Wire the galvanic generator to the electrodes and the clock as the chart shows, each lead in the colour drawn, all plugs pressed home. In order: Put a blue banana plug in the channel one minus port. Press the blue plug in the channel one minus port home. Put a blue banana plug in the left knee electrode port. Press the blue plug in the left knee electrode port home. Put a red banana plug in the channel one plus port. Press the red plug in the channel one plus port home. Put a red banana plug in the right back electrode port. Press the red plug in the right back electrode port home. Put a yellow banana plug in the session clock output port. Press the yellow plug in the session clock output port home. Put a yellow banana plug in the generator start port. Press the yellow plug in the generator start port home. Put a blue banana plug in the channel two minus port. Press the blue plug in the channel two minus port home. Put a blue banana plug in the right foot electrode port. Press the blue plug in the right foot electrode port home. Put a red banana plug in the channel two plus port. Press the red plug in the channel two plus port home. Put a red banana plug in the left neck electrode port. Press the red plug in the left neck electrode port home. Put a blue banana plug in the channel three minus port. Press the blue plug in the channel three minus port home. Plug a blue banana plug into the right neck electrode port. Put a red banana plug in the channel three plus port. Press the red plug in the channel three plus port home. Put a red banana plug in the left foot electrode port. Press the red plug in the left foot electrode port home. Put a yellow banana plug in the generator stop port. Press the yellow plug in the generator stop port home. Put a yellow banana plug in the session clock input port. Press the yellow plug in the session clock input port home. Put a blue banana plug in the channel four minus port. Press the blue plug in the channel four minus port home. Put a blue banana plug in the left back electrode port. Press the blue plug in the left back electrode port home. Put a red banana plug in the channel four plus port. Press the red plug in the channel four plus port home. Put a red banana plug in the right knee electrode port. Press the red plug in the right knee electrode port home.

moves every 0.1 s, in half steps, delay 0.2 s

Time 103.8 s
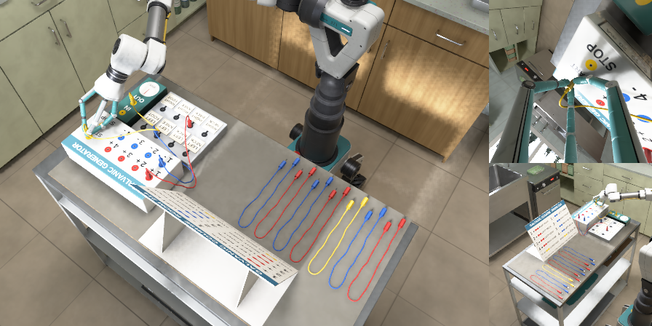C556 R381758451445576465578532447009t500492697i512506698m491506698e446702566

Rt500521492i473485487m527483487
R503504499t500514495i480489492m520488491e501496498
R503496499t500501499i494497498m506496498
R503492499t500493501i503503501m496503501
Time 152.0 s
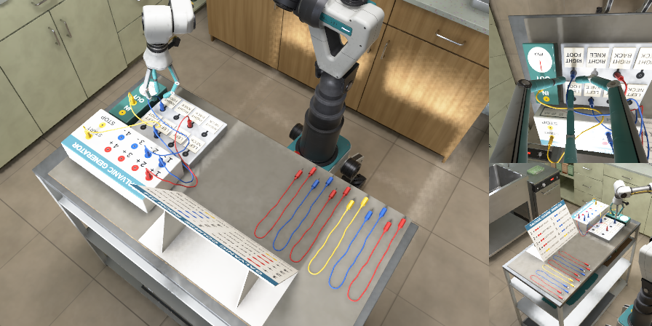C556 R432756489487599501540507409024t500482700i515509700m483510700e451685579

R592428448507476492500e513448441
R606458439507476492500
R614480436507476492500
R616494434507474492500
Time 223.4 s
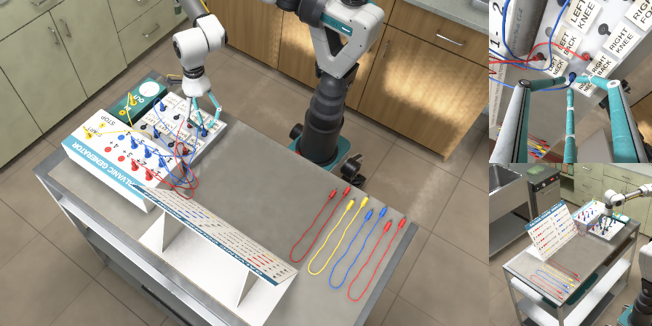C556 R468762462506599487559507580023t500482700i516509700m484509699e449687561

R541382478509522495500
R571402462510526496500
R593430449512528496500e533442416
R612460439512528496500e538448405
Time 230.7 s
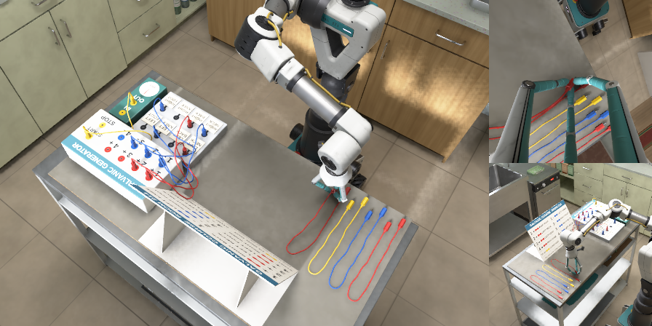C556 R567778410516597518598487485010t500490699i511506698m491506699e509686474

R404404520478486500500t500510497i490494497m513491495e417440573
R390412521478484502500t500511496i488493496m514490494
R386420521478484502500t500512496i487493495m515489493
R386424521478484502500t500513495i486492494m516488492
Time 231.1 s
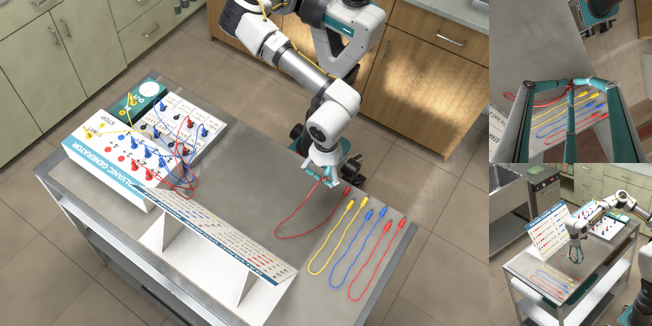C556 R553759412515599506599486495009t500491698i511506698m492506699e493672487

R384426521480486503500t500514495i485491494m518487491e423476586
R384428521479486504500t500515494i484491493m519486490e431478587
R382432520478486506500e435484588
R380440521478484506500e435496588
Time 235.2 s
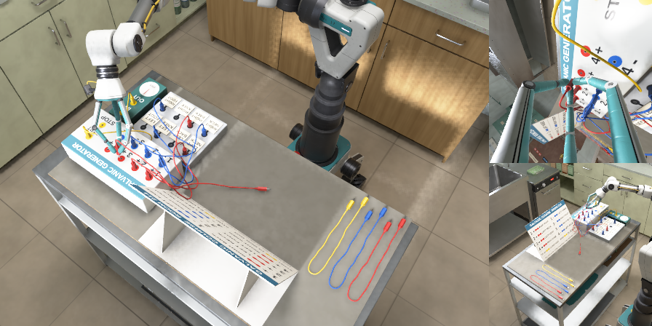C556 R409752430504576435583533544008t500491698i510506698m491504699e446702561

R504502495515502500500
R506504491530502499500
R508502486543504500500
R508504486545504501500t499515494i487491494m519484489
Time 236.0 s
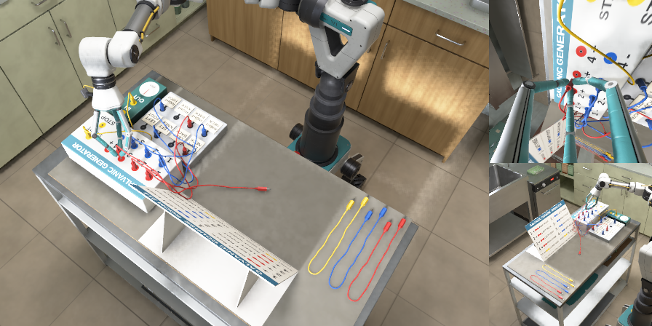C556 R409755430503591458585520550008t500491698i510506698m491504698e448696544

R502506501t499516494
R504506500
R504510500
R504516501t499517493i485491493m520484489
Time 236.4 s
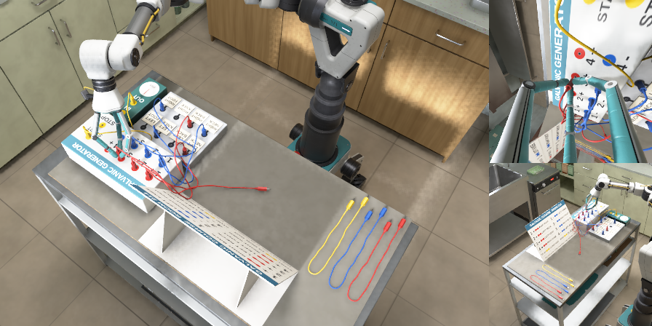C556 R409756430502591459585520549008t500490699i510505698m491504698e448696543

R504518500t499519492i482489492m522482487
Rt499522491i480487491m525481486
Rt499524490i479487490m527481485
Rt499524490m527482485
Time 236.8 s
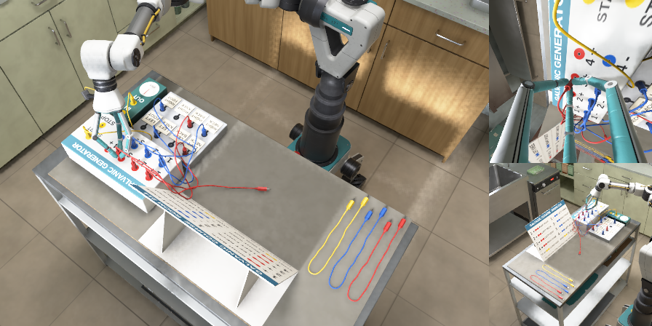C556 R409757430502591458585521549007t500490698i509505697m491502698e448697543

Rt499523491
R504510500
R504486500
R504464500e504484491
R505462498t499523491i480487491e504480489
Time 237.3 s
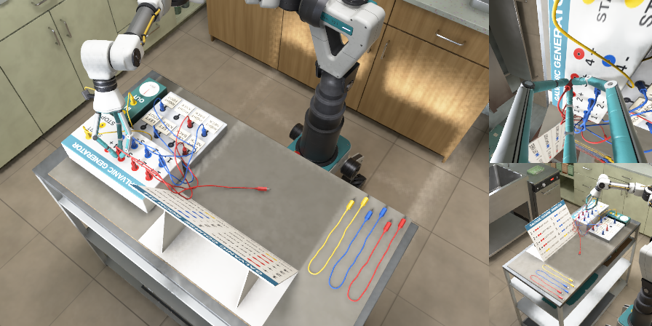C556 R409757430502591458585521549007t500490698i509505697m491503698e448697543

R504472500t499517494i489492495m519485490
Rt499516494m519486490
Rt499517494i489492495
Rt499517494
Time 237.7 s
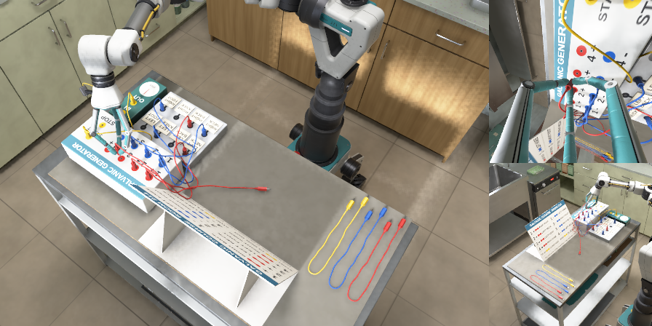C556 R409752430502591459585520549008t500490698i510505697m492503698e449694542

hold
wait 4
R503506503504496501500
R503514503507492503500
R503520503
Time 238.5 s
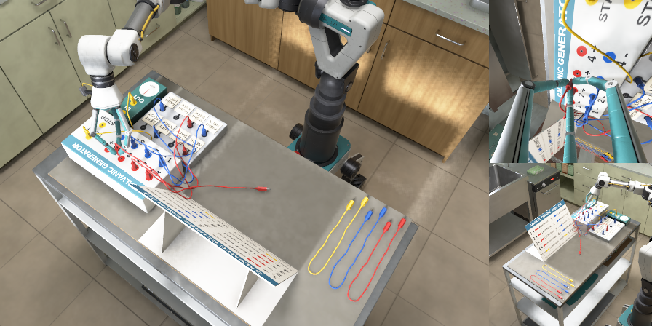C556 R409753430502591459585520549008t500490698i511505697m492504698e449694542

R504516501
R504510501t499517494i489492496m518484490
R504508501
R504512500
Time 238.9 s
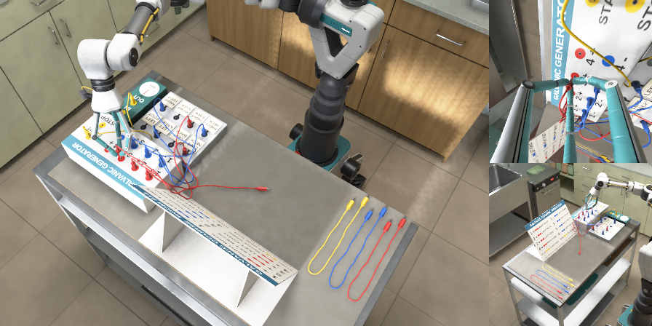C556 R409756430503592462583519553008t500490698i511505697m492504698e449695541

R504516500
R504512501
Rt499519493i485491494m521482489
Rt499522492i482489492m523481487
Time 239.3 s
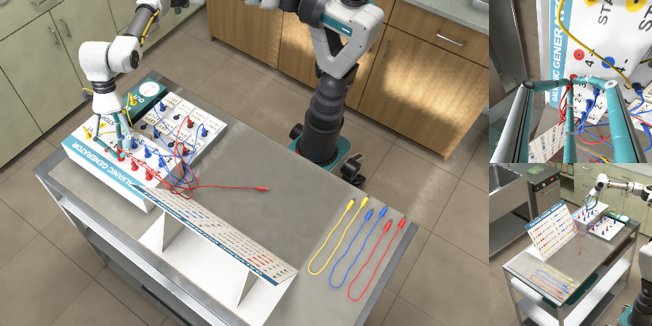C556 R409757430503592462583520553008t500490698i511505698m492504698e449696541

Rt499524490i479487490m526479485
Rt499524490
R504504500t499523491
R504510500t499522491
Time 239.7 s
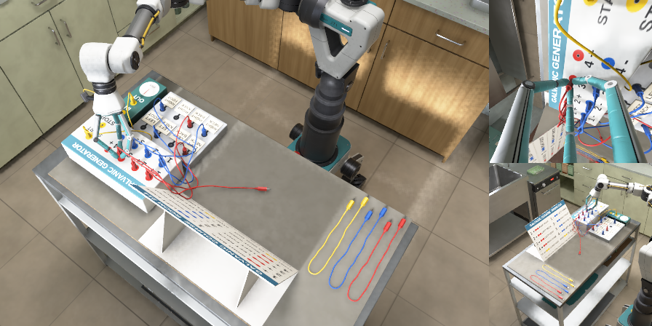C556 R409758430503592462583520553007t500490698i510505697m492503698e448696541

R504516500t499522491i480488491
R504518501t499522491
R504518501t499517494i485491494m520485490
R503508499t500506498i495497498m507495497
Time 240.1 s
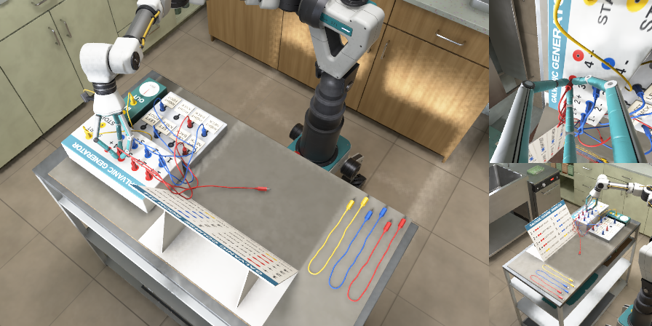C556 R409759430502592461582520553007t500490698i510504697m491503698e448696541

R503500499t500499500i501500500m500501500
R504496500t500499500i501501500m499501500
R504494500502500501500t500499500i502501500m499501500
R504486500510500502500t500498500i502501501m499501500
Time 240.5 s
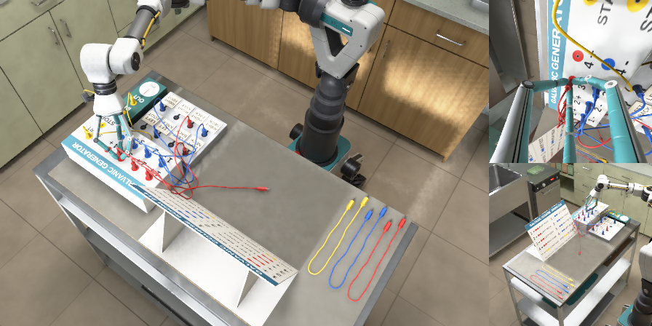C556 R409759430502592462582520553009t500489698i510505697m490503698e448697541

R503476497519502501500
R503464493525502501500i501500500
R503460493528502500500i499499500
R505468493529502503500
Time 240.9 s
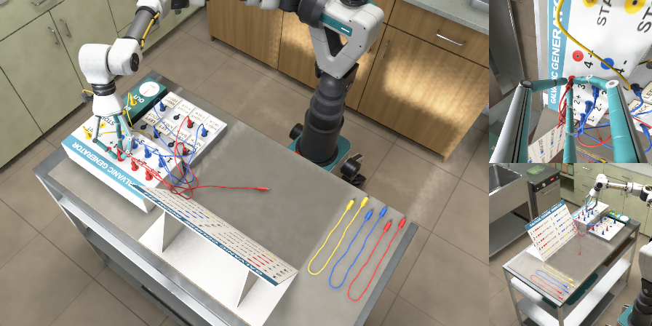C556 R409758431502594466583517554014t500486699i512506698m488505698e449695537

R506482496527502502500t500498500i500501500m498502500
R505492498519502501500i502502501m497503501
Rt500498501
Ri502502502
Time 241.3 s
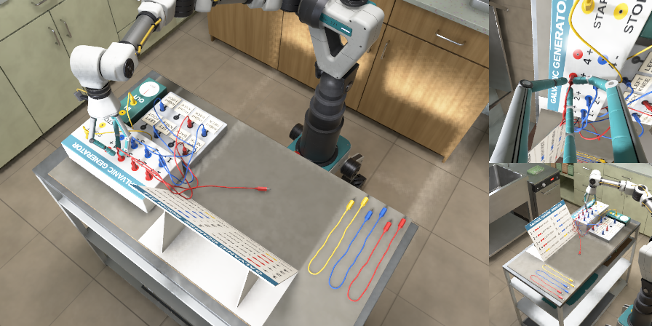C556 R409753430502598482583509555014t500486699i512506698m488505698e456691522

Rt500499501
Rt500499500m499501500
Ri501500500
hold
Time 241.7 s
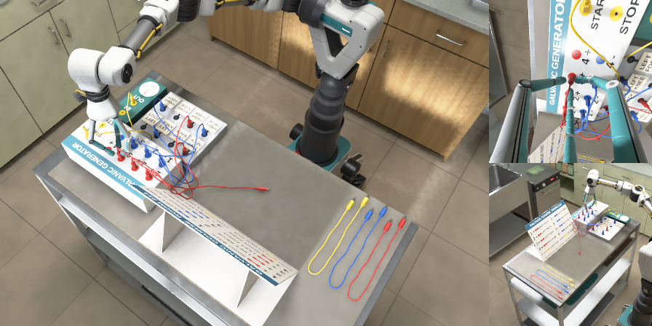C556 R408753430502599486584506555021t500483700i514508700m486508699e457691518

hold
R506498502
hold
hold
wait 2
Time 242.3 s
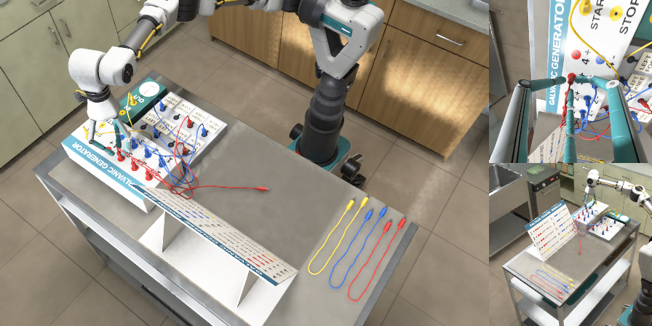C556 R409753431502599486584506555022t500483699i515508700m485508699e457691519

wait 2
R505498498t500505500i496498500m504498500
R505500498i495498500
R505500498t500505500i495498500m504498500
Rt500505500i495497500m504498500
Rt500505500i495497500m504498500
Rt500505500i495497500m504498500
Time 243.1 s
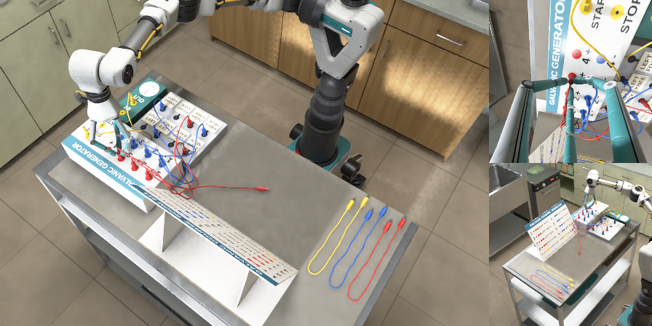C556 R409754430502599486584506555012t500488699i510506700m489506699e457691518

Rt500501500i500500499m504498500
Ri500500499m504498500
Rt500504499i495497498m503499499
Rt500508497i489494497m506496497
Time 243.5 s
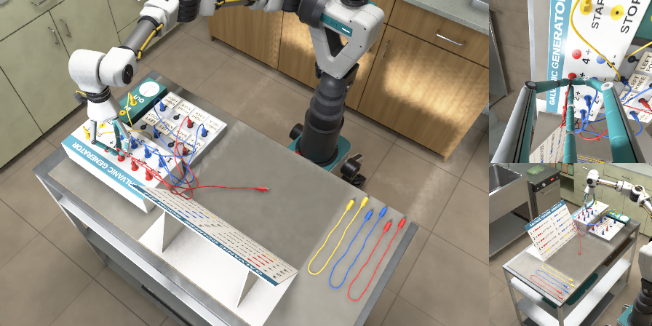C556 R409753430502599486584506555005t500492700i508505700m492504700e457691518

Rt500507498i491495498m504497498
R503500499m505497498
R503512499i493495497e504504491
R501524498t500507498i492494497m507496497
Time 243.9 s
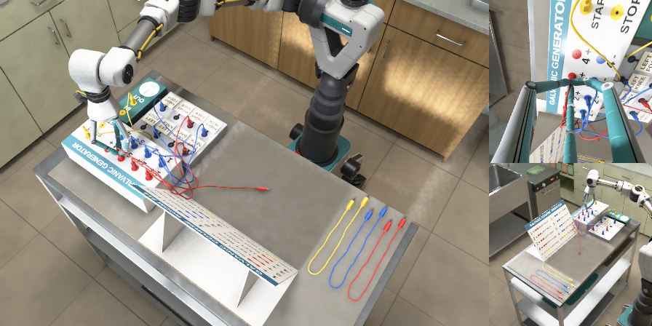C556 R409753430502599486584506555003t500493700i506504700m493504700e458691518

R501536498t500507497i491494496m508495496
R501546498t500508497
R500544496
hold
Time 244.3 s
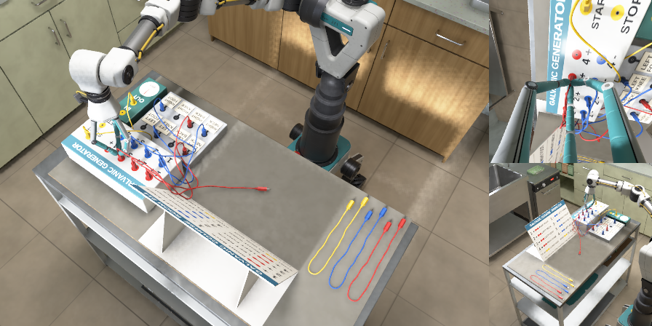C556 R408755430501599486584507554003t500493699i506504698m493504699e458692518

R501536496
hold
hold
R503522497m509496498
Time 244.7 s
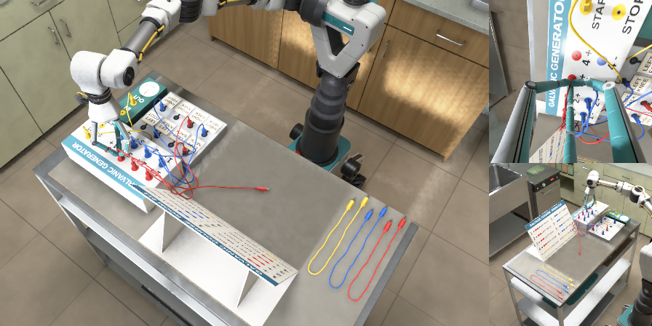C556 R408755430501599486584507554003t500493699i505504697m492504698e458692517

R503510497t500503499i496496501m505498499
R505504498t500496499i504501502m498502500
R504500500t500491500i509504502m493505501
R506498500t500490500i510505502m492505501
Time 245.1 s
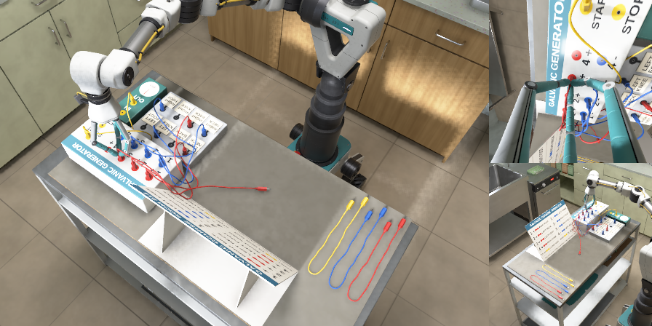C556 R408755430501599486584506555004t500491699i506504697m492504699e458692517

R504492500t500494501i511506503
R506468502i505502501m498501500
R506440502i501500500
R510412502500506500500i499499500e524464473
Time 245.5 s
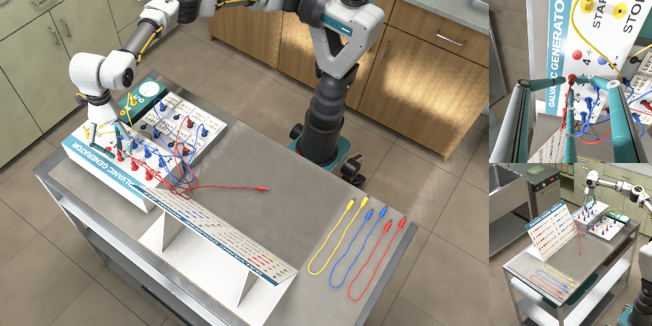C556 R408754430502599486584506555024t500482699i517510700m485509699e458691517

R518394498501514498500e536452463
R543390495502526494500
R570398491504536491500i499500500
R600428488504542489500
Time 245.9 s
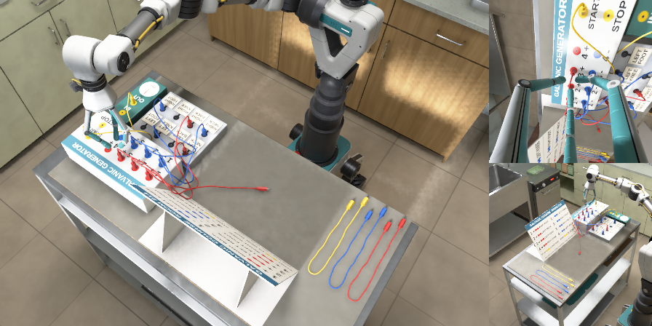C556 R411738429502599486587505548023t500482700i516509699m485509699e462683514

R615458486504546489500
R627484484505546487500e496474531
R633496484505546487500e499478525
R634504482505546487500e503478514
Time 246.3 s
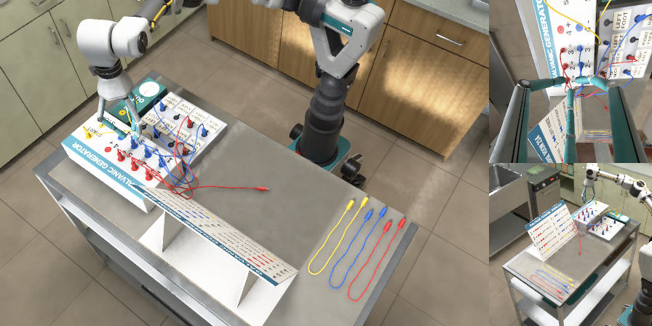C556 R429728427505599488597498524023t500482700i515509699m485509699e462676519

R634506482505548487500e505480509
R632504482505548487500
R634504482507546488500
R635504480507546488500e517482485
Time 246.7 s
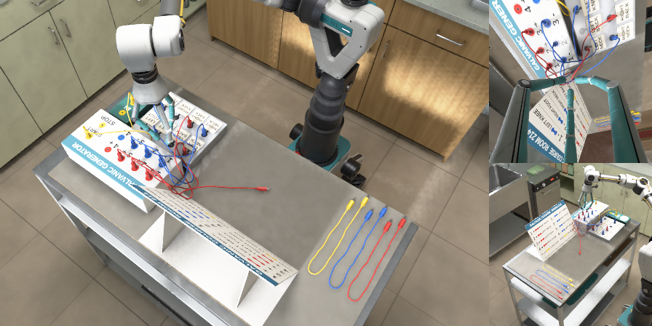C556 R449729424508599489600492499023t500482700i515509699m485509699e463673521

R635506480507546488500e522476483
R632504482507546488500e524476482
R632504482507546488500e528476479
R632506482509546488500e531480471
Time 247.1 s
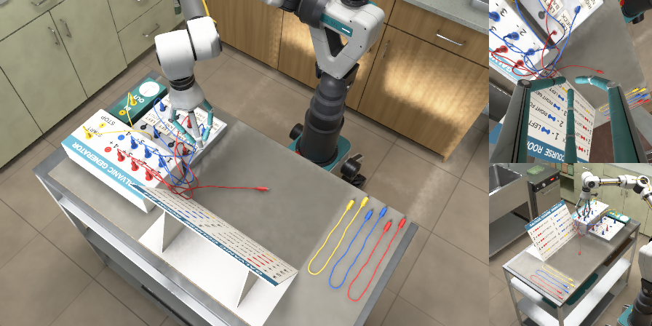C556 R472730421511599490595486471023t500482700i515509699m485509699e466668520

R632508482509546488500e534478468
R628522482509546488500e532484468
R619540483509546488500e530490467
R598572487511546489500e520506467
